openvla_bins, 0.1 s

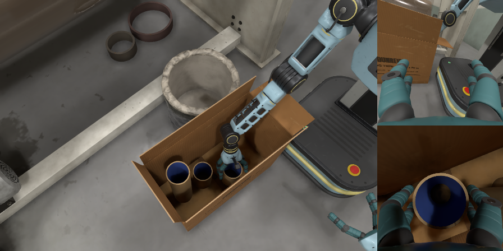R 191 198 1258, 14 75 65, -97 25 -8, 98, tips 19 -57 131, 19 57 131, -19 57 132, -19 -56 132. L 510 258 895, -38 -76 53, 87 -49 -9, 112, tips 19 66 131, 19 -66 131, -19 -66 131, -19 66 131. Camera 1356, -4 -41 -91

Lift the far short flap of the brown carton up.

128 128 128 128 128 128 220 128 128 128 128 128 128 128 128 128 128 128 128 128 128 128 128 128 128 255 128 128 128 128 128 128 128 128 128 128 128 128
